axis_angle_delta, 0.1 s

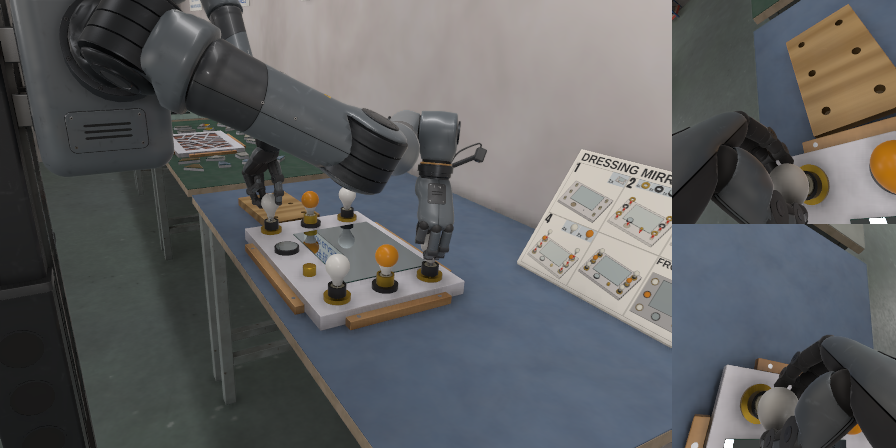R 603 -116 106, 11 39 -91, -43 -81 -40, 39, tips 16 15 123, 26 72 125, 6 69 124, -13 40 63. L 395 259 110, 7 -31 -95, 38 -87 31, 39, tips 17 -17 124, 26 -73 125, 6 -72 125, -13 -40 60. Base. Camera 19 -869 507, 41 84 -36, 90 -44 1

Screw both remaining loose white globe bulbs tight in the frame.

right position: 0.0 0.0 0.1; gripper: 4.3; thumb: 0.0 -0.3 0.0; index: 0.0 0.2 0.0; middle: 0.0 0.2 0.0; ring: 0.0 0.0 0.0
left position: 0.0 0.0 0.0; rotation: -0.83 -0.26 -0.50 0.1; gripper: 4.3; thumb: 0.0 0.2 0.0; index: 0.0 -0.2 0.0; middle: 0.0 -0.2 0.0; ring: 0.0 0.0 0.0
base: 0.0 0.0 0.0
